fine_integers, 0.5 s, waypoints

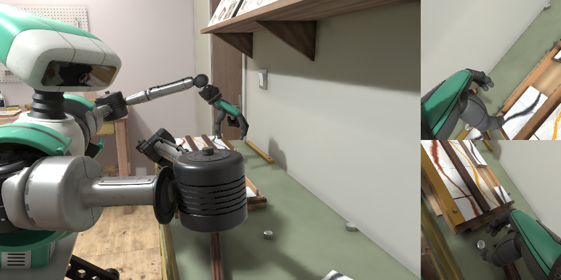R 366 63 70, 0 1 -100, 87 49 0, 32, tips 15 23 124, 24 70 125, 7 70 126, -10 40 66, -21 39 60. L 564 400 171, -1 1 -100, -95 32 1, 64, tips 15 -8 124, 24 -87 125, 6 -87 125, -10 -40 66, -21 -39 60. Base. Camera 245 -740 463, 20 95 -25, 98 -21 -2
36618,6292,6957,-15777,-27122,-58,3214,1515,2301,12427,2381,6998,12539,671,7033,12557,-974,4000,6606,-2094,3906,5976,56414,39987,17122,18345,-25487,-160,6410,1536,-752,12424,2413,-8663,12520,585,-8661,12510,-990,-4000,6589,-2101,-3910,5964,0,0,0

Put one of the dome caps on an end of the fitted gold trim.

36582,6101,3303,-15816,-27191,-35,1908,1526,3042,12415,2364,6282,12541,652,6239,12541,-973,3998,6675,-2098,3907,6046,56414,39981,17131,18345,-25487,-163,6453,1544,-788,12424,2408,-8610,12519,582,-8680,12512,-995,-4014,6600,-2073,-3898,5958,2,-10,-4
